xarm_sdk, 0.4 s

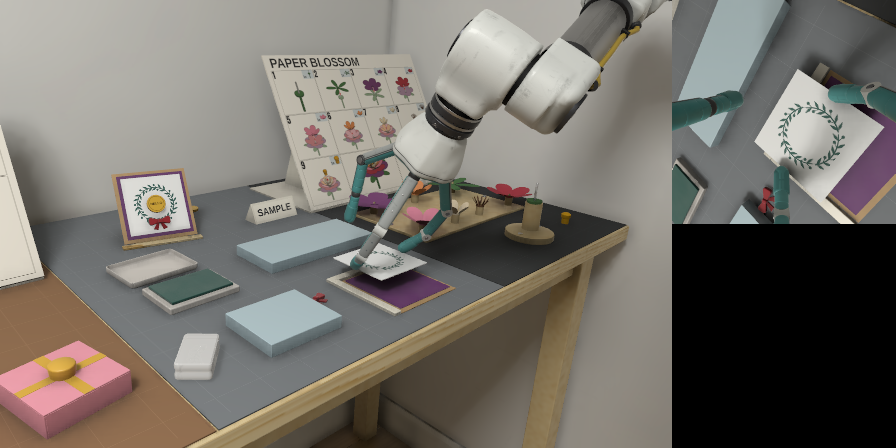R 493 -137 51, 51 -4 -86, -86 6 -51, 87, tips 0 -47 199, 46 23 200, -45 23 200. Base. Camera 44 435 329, 63 -70 -33, -73 -68 4
arm.set_servo_cartesian([492.8, -137.2, 50.9, -149.2, 0.0, -94.3])
arm.set_gripper_position(421)
arm.move_thumb(0.0, -46.7, 198.9)
arm.move_index(46.1, 23.2, 199.5)
arm.move_middle(-45.2, 23.2, 199.6)
base.move(0.0, 0.0, 0.0)

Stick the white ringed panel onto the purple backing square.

arm.set_servo_cartesian([462.3, -140.2, 31.5, -148.6, -0.2, -94.3])
arm.set_gripper_position(351)
arm.move_thumb(0.0, -46.8, 198.9)
arm.move_index(36.5, 21.6, 198.3)
arm.move_middle(-36.9, 21.5, 198.3)
base.move(0.1, 0.0, 0.0)
